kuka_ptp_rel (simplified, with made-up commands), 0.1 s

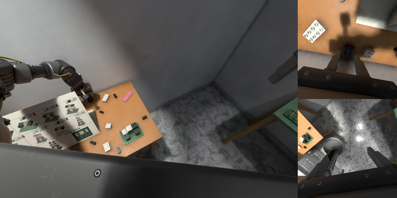R joints 159 47 -128 126 -81 44 147, 371 -350 521, 0 0 -100, 18 -98 0, 110. L joints 79 49 -117 76 -49 -7 150, 547 484 58, 14 9 -99, -53 85 0, 40. Torso joints 836. Camera 120 7 739, 55 6 -83, 10 -99 0

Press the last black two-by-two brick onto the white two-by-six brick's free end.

; hold
